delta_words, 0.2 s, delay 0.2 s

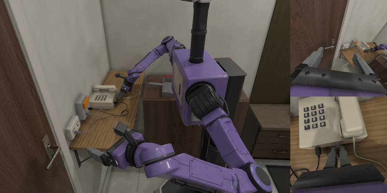R -214 799 1267, -55 84 5, 9 0 100, 14. L -136 447 459, -74 28 61, 63 -4 78, 94. Base. Camera 839, -2 54 84, 100 4 0

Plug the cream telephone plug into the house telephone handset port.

R left 8 up 1 away 1 tipaway 0 close 14 L left 1 B500500500
